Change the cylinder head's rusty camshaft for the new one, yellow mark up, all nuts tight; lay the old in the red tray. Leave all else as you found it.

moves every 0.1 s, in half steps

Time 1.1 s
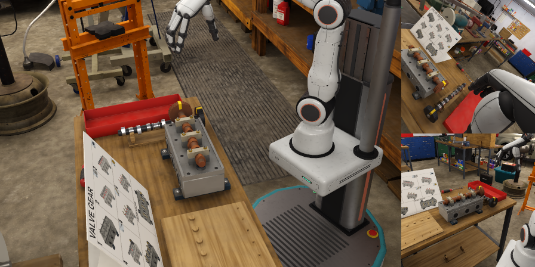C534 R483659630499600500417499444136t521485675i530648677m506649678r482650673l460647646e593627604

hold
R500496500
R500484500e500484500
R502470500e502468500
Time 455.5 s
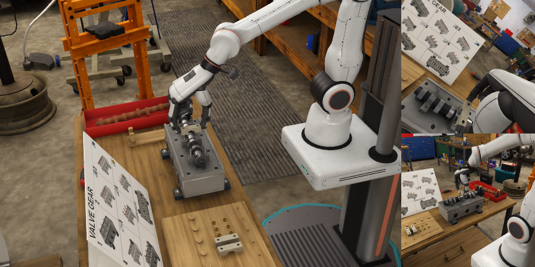C534 R477695549500600500403500475038t520525677i521606678m509564589r486561579l469559572e603597581

R502508502
R500508502
R500510502
R502512500
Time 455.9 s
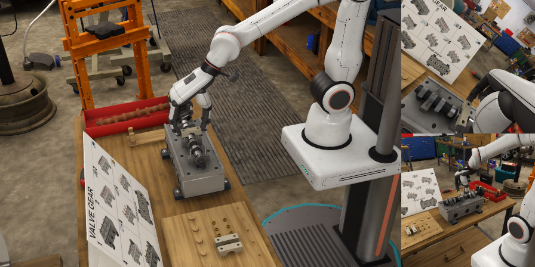C534 R477697550500600500403500475038t520525677i521606678m509564589r486561579l469559572e602597581

R502510500
R500508502
R500510502
R502510500
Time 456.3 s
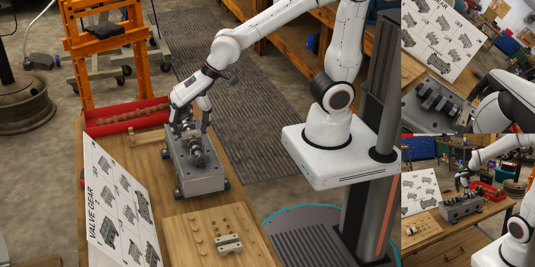C534 R477700550500600500403500475038t520525677i521606678m509564589r486561579l469559572e601597580

R502508500
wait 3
Rt501509499i501493499
R500498502t500499500i500499500
R500496502i500501500
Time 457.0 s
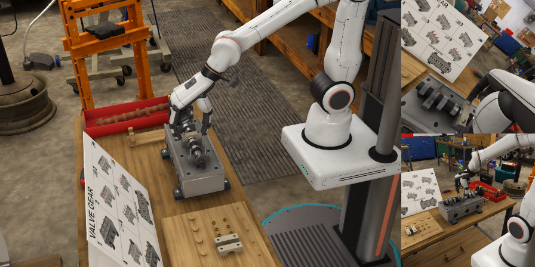C534 R477701550500600500403500475039t520525677i521607678m509564589r486561579l469559572e601597580

R500494500t500498500i500501500
R502486500t500498500i500502500
R502474500t500498500i500502500
R504454492t500493500i500508500m500499506r500500504l501498503
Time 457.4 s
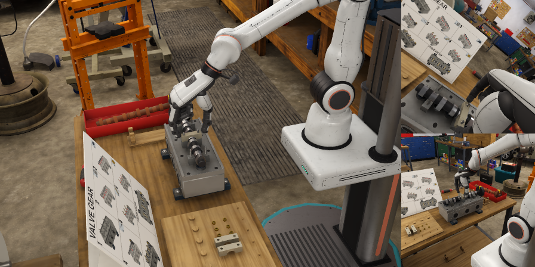C534 R477698550500600500403500475043t520522677i521609678m509564589r486561579l469559572e603597581

R506442476t501494500m500499508r500498505l501497505
R516458442t501496500m500499508r500497510l501497508
R526484412m500500509r499499506l500499505
R530496396m500500508r500500505l500500504
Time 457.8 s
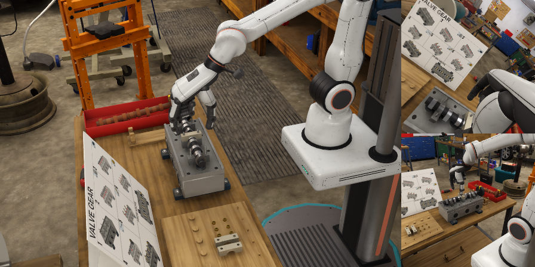C534 R480690538500600500403500475051t521516677i521616678m509562599r486558588l469556580e605598583

R530498396m500499507r500500503l500500502
R532500396r500500503l501500502
R532502394r500500503l501500502
R530506398r500500502l501500502
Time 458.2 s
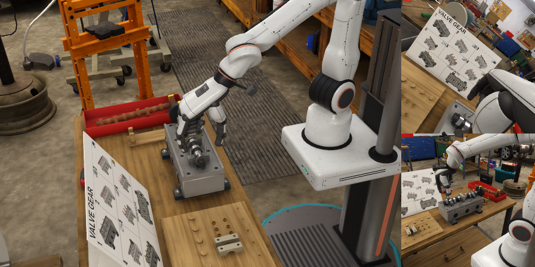C534 R487690515500600501403500475051t521516677i521616678m509561605r486558591l470556582e600597583

R530512396r500499502
R528530404l500499502
R528544408r500499501
R528552410
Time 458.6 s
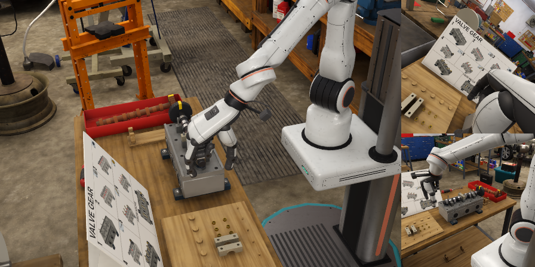C534 R492694495500600501403500475051t521516677i521616678m509561605r486557593l470555584e591597576

R528554412
R526556412
R526554412
R526554414
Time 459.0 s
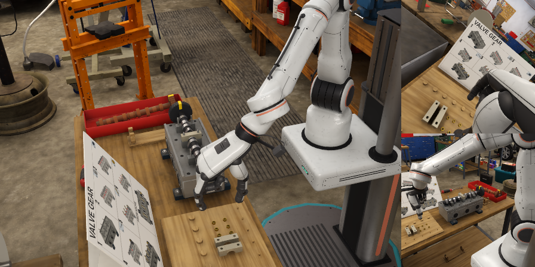C534 R499708473500600501403500475051t521516677i521616678m509561605r486557594l469555585e582599563

R524556420
R518558442
R510554468
R504530490
